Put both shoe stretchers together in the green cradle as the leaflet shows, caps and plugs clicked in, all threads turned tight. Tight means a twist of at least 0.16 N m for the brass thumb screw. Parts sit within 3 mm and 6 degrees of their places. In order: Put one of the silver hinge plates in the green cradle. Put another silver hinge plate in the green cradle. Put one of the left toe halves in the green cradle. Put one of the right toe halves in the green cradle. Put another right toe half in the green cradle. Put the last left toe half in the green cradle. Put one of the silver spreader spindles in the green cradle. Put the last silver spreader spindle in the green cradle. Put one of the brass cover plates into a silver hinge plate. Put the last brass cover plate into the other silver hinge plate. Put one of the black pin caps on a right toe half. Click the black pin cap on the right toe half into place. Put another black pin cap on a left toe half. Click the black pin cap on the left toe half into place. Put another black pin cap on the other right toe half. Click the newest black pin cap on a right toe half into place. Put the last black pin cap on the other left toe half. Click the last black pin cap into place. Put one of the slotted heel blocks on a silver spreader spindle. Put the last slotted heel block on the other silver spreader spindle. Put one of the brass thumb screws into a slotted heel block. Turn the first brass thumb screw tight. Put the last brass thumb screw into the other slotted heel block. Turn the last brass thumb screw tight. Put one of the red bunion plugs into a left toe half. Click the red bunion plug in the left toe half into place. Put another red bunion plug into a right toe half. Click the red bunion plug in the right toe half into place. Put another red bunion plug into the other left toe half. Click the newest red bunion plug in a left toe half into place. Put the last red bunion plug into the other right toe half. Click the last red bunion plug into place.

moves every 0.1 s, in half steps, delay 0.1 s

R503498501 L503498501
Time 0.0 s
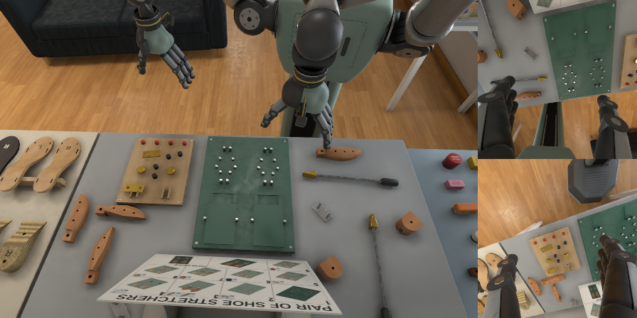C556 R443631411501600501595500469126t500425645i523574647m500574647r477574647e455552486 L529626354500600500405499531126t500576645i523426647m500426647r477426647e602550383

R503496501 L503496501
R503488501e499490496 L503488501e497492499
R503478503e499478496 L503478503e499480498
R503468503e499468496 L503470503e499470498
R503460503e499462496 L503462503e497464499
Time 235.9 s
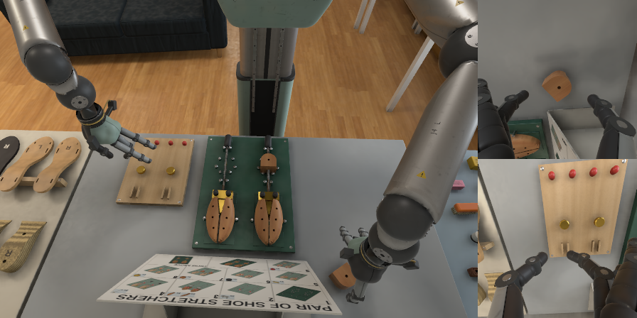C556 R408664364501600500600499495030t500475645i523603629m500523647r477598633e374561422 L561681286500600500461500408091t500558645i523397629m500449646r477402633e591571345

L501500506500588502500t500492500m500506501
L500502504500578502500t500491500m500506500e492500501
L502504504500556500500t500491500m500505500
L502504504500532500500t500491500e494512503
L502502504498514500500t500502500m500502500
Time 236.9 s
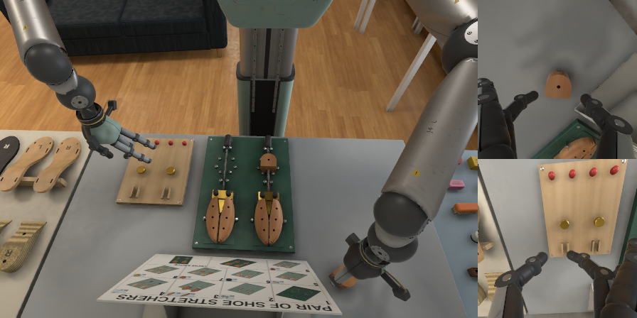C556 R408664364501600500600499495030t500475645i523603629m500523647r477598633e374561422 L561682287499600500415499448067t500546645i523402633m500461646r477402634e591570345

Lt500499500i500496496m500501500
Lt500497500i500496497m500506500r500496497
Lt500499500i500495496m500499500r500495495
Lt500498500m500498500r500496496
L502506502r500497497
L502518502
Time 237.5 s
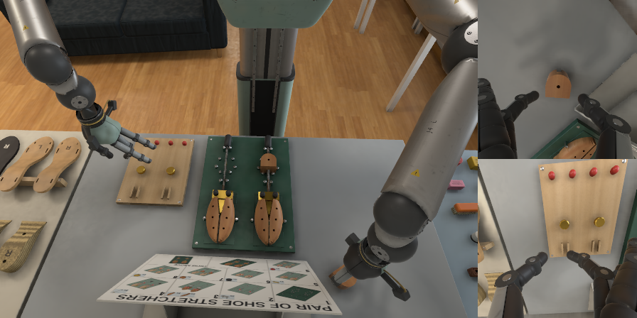C556 R408664364501600500600499495030t500475645i523603629m500523647r477598633e374561422 L561682287499600500415499448064t500543645i523399630m500461646r477399630e591570345

L502530502
L502534502
L502534504
L502528504
L502518504
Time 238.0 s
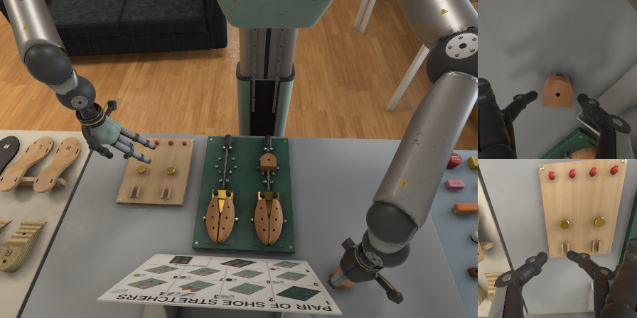C556 R408664364501600500600499495030t500475645i523603629m500523647r477598633e374561422 L561691287499600500415499448064t500542645i523398630m500460646r477397629e587577345

L502506502
hold
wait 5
Lt500497500m500503500
L500498502t500495500m500505500
hold
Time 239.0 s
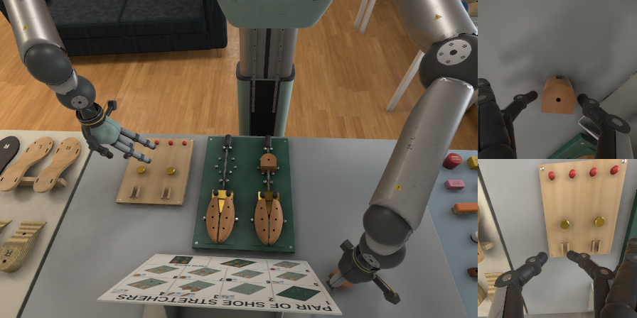C556 R408664364501600500600499495030t500475645i523603629m500523647r477598633e374561422 L561692287499600500415499448061t500541645i523398630m500462646r477397629e586578345

Lt500495500m500505500
Lt500495500m500505500
Lt500495500m500505500
Lt500495500m500505500
Lt500495500m500505500
Lt500499500m500501500
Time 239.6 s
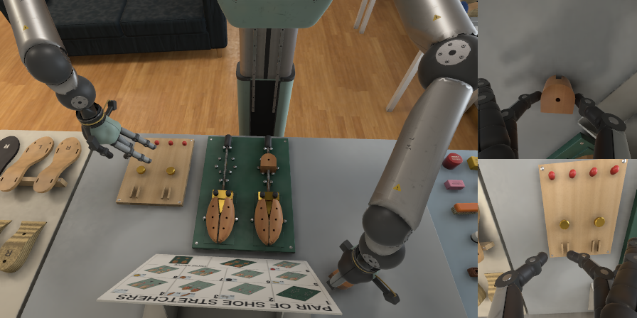C556 R408664364501600500600499495030t500475645i523603629m500523647r477598633e374561422 L561692287499600500415499448047t500534645i523398630m500469647r477397629e586578345

Lt500491498i500501500m500513497r500503503
Lt500483495i500503503m500525492r500506505
Lt500478493i500506505m500533488
L502490504i500507505r500506505
L502474504t500478494i500507505m500533488r500506505
L500456504500498500500i500507505r500507505
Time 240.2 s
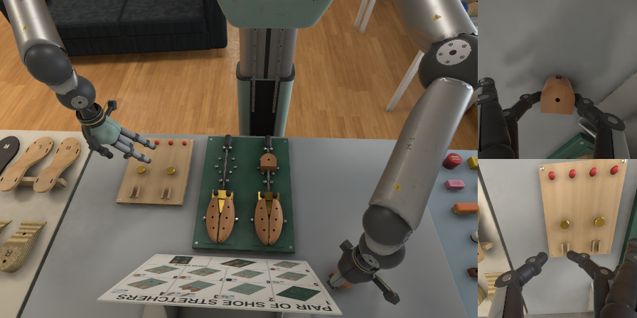C556 R408664364501600500600499495030t500475645i523603629m500523647r477598633e374561422 L561691287499600500415499448044t500532645i523406636m500470646r477404634e588576345

L499442508500496500500i500507504r500507505
L488436520500486500500i500506504r500507504
L470438538502470500500i500505503r500507504
L449452559502454500500i500505503
L431474579500436500500i500503501r500506503
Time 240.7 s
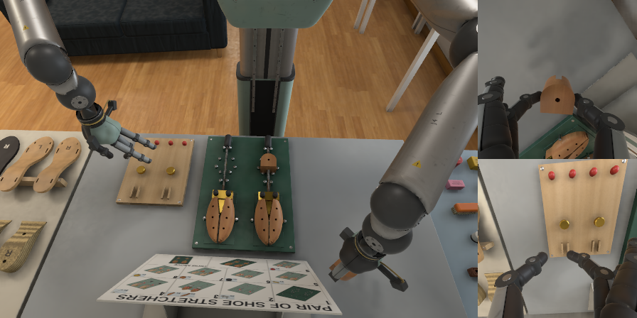C556 R408664364501600500600499495030t500475645i523603629m500523647r477598633e374561422 L556676292499600500425499434044t500532645i523415642m500470646r477414641e596566345

L420490590500426500500
L417498595502422500500i500502501r500505502
L417500595502420500500i500504502r500504502
L415500595500420500500e469528498
L415498595500420500500e455512493
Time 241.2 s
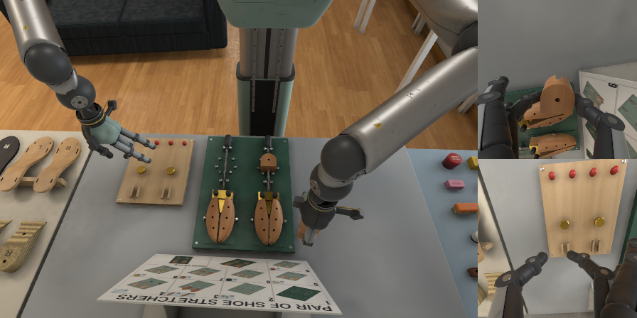C556 R408664364501600500600499495030t500475645i523603629m500523647r477598633e374561422 L533674317499600500486500401043t500532645i523420644m500470646r477421645e594573346

L415498595500418500500e440502491
L415498595500418500500e433502492
L415500597500418500500e421498494
L415498595502418502500e413492497
L415498595500418502500e410498503
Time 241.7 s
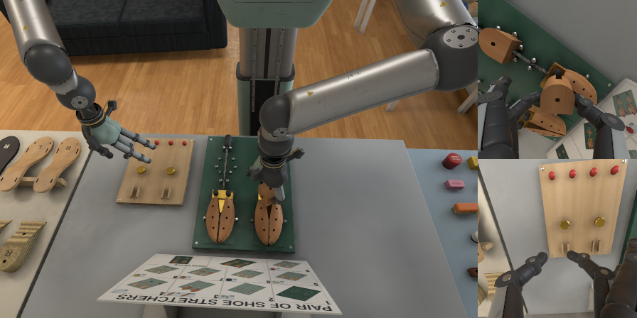C556 R408664364501600500600499495030t500475645i523603629m500523647r477598633e374561422 L510674344500600500559500419043t500532645i523421645m500470646r477422645e575572344

L417498595500420500500e402504510
L417498597502420500500e397504517
L422504588500424500500e404506522
L431516579500434502500e421524526
L454526554500454502500
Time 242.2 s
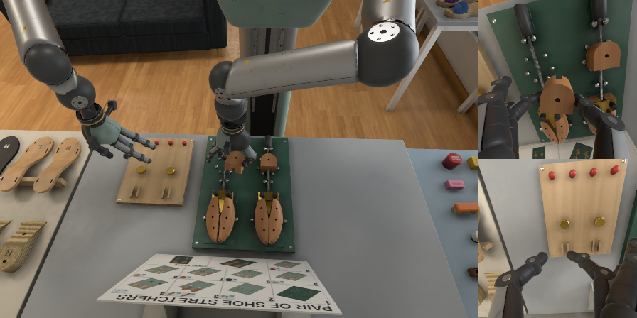C556 R408664364501600500600499495030t500475645i523603629m500523647r477598633e374561421 L487675369500600500598500480043t500532645i523421645m500470646r477422645e549575349

L479530527500476502500
L497526508
hold
hold
L502498502
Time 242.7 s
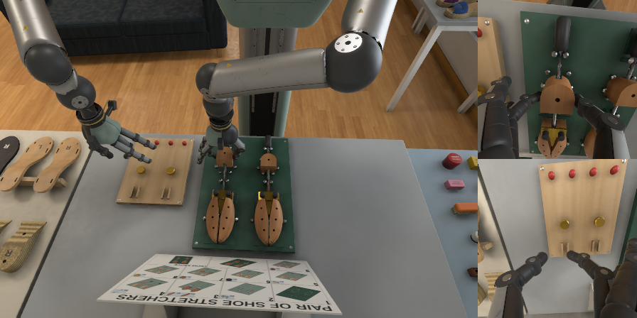C556 R408664364501600500600499495030t500475645i523603629m500523647r477598633e374561421 L482681374499600501600501496043t500532645i523421645m500470646r477422645e546580351

hold
hold
hold
hold
hold
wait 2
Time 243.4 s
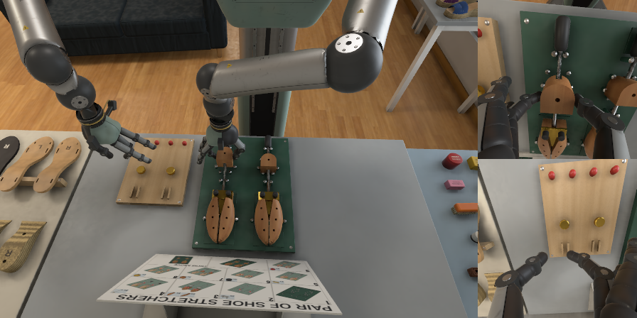C556 R408664364501600500600499495030t500475645i523603629m500523647r477598633e374561421 L482681374499600501600501496043t500532645i523421645m500470646r477422645e546580351

L502498500
hold
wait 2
L500506504
L500514504
L502518504
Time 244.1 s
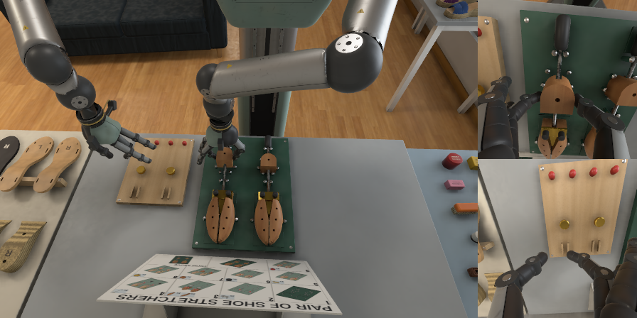C556 R408664364501600500600499495030t500475645i523603629m500523647r477598633e374561421 L482682374499600501600501495043t500532645i523421645m500470646r477422645e546581352

L502516502
L502516502
L502516502
L502514502
L502512502
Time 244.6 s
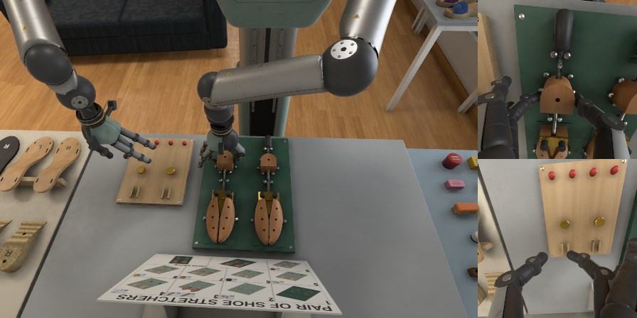C556 R408664364501600500600499495030t500475645i523603629m500523647r477598633e374561421 L482687374499600501600501496043t500532645i523421645m500470646r477422645e546584353

hold
hold
L500500502
hold
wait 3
L502500502500498500500t500489498m500518496
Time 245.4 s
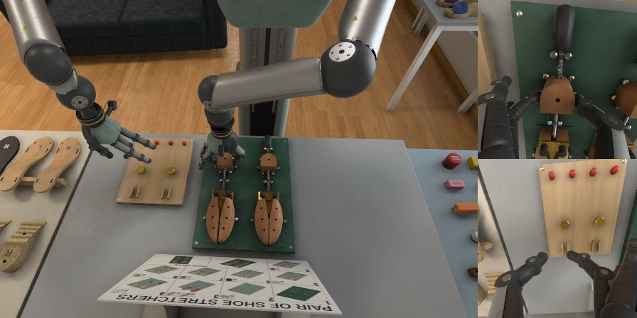C556 R408664364501600500600499495030t500475645i523603629m500523647r477598633e374561421 L482688374499600501600501496043t500532645i523421645m500470646r477422645e546585353

Lt500499500m500501500
Lt500501500m500499500
hold
Lt500501500m500499500
hold
Lt500505500i500498499m500496500r500498499
Lt500508500i500488493m500492500r500487493
Li500483490m500493500r500482489
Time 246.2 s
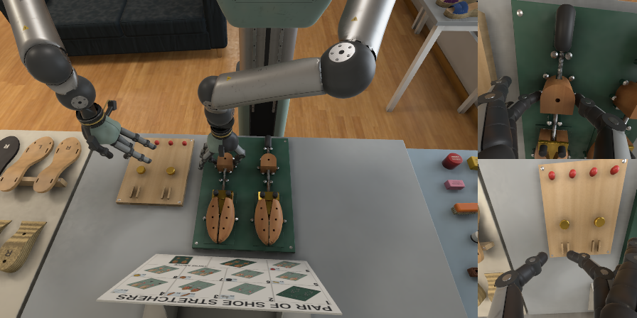C556 R408664364501600500600499495030t500475645i523603629m500523647r477598633e374561421 L482689374499600501600501496052t500536645i523420645m500466646r477421645e546585353

Lt500504500i500482488m500496500r500482488
R502498502500498500500t500498500m500502500 L502496502i500487491r500488491
R508502503500486500500t500496500m500505500 L502482502i500492494r500492494
R517506504500470500500t500496500 L502464502i500495496r500495496
R527512507500448500500 L504446501
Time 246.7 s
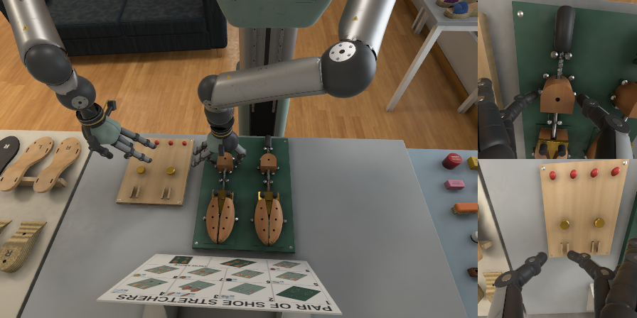C556 R409664364501600500600499503034t500473645i523603629m500525647r477598633e374561420 L482686374499600501600501496062t500541645i523399631m500461646r477399631e546583352

R535516508500426500500 L508434501r500499499e506458487
R541522509500410500500 L516426498e508444485
R546524510498406500500 L524424497e516426482
R548524510498402500500 L544428495e528416480
R548522510500402500500 L566436492e550422480
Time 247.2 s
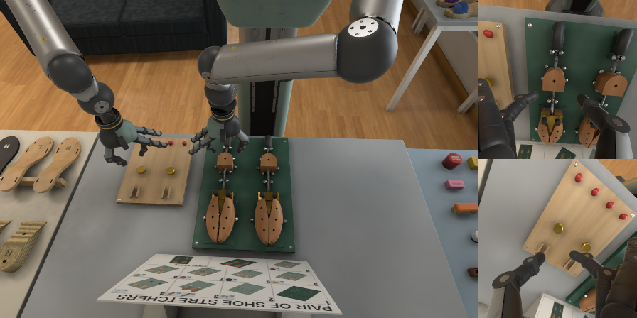C556 R419670366501600500570499572039t500471645i523603629m500528647r477598633e376562413 L486667373499600500600501496062t500541645i523398630m500461646r477398629e551566347

R548524510500400500500e515502456 L587452487e574444481
R548524510500400500500e513512462 L607468483e597466482
R547524508498400500500 L619484481e609480489
R546524510500402500500 L623496483e616488496
R544524511500406500500 L623498483e622492505
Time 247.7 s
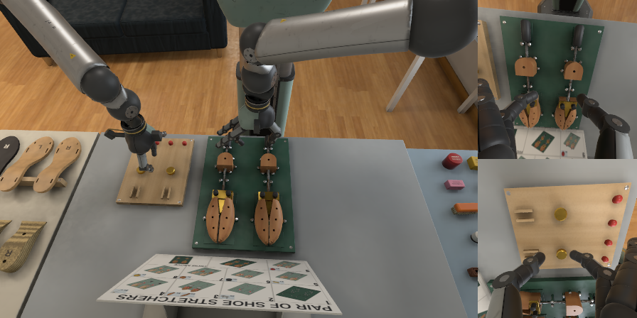C556 R431678368501600501483499599039t500471645i523603629m500528647r477598633e380566402 L512658368499600500600501496062t500541645i523398629m500461646r477398629e579556343

R539528509500416500500 L623498481e627490515
R527532507498444500500 L621500483e624488525
R513530506498470500500 L623498483500498498500
R505520505500488500500 L623498483
L623498483e635504566
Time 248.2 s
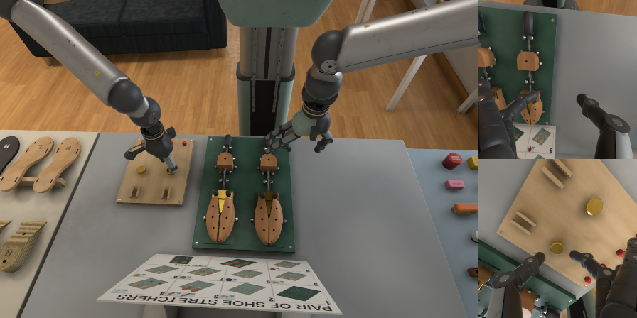C556 R438686370500600501433500575039t500471645i523603629m500528647r477598633e384569394 L546658362499600500600501497062t500541645i523398629m500461646r477398629e614553351

L623500483500500500500
L621500483
L619500481
L615500482
L605504483
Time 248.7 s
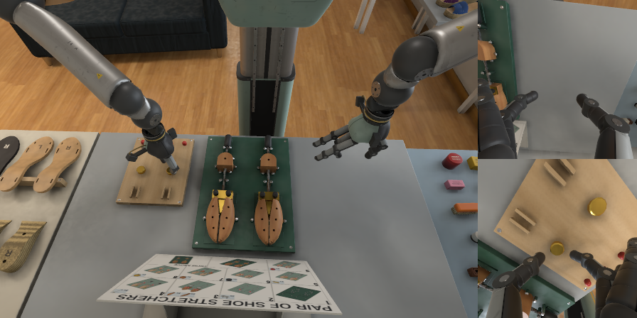C556 R438686370500600501433500575039t500471645i523603629m500528647r477598633e384569394 L579658356499600500600501497062t500541645i523398629m500461646r477398629e646555376

L589510487
L555520491e520506532
L522526497
L504516500
L498504502
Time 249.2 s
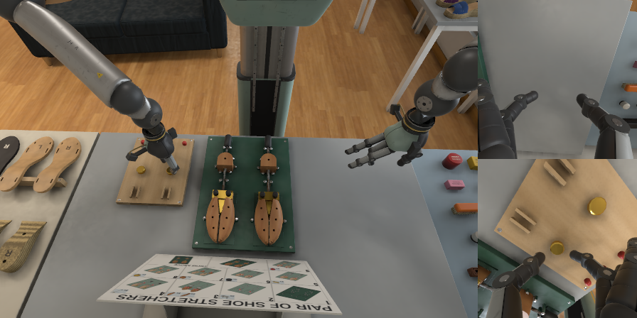C556 R438686370500600501433500575039t500471645i523603629m500528647r477598633e384569394 L596663353499600500600501497062t500541645i523398629m500461646r477398629e653557386

R500498502
hold
hold
hold
hold
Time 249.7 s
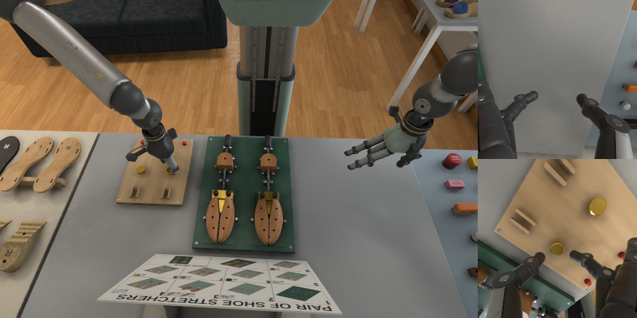C556 R438686370500600501433500575039t500471645i523603629m500528647r477598633e384569394 L596663353499600500600501497062t500541645i523398629m500461646r477398629e653557386

L498498500
hold
hold
hold
R500508502
R498520502500502498500
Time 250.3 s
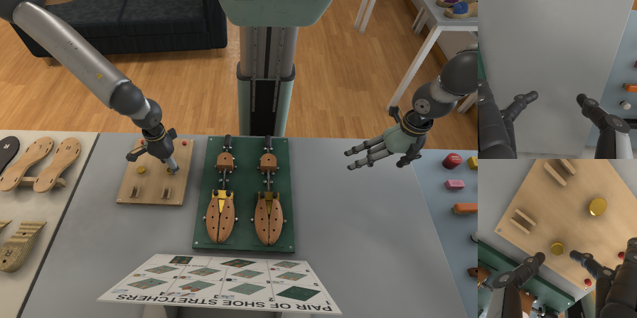C556 R438686370500600501433500575039t500471645i523603629m500528647r477598633e385569394 L596663352499600500600501497062t500541645i523398629m500461646r477398629e652557385

R498526502e500524504
R498526502e501530506
R500524502e504526501 L499498504
R500518502
R500510504
